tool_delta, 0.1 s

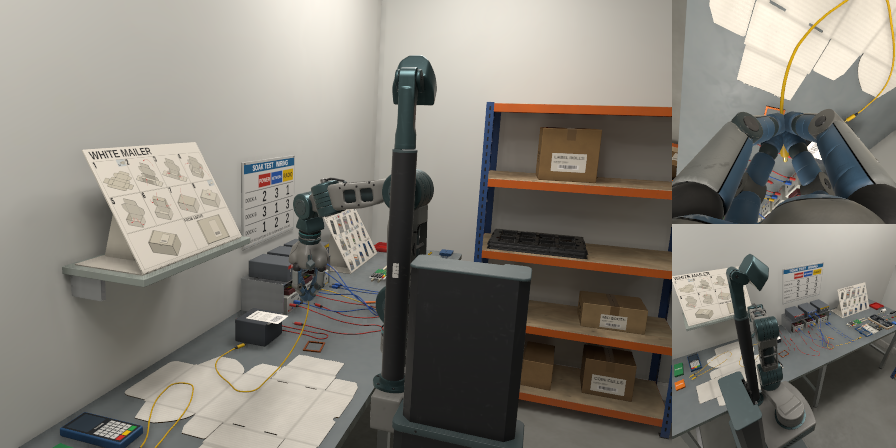R -63 494 1474, -2 98 18, -76 -14 64, 0, tips 0 -7 160, 10 0 159, 0 7 160, -9 0 160. Base. Camera 731, 1 20 98, 100 -3 0

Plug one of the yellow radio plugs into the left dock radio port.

R494489467495500482500t500542463i446500443m500446440r555500440 B500500500
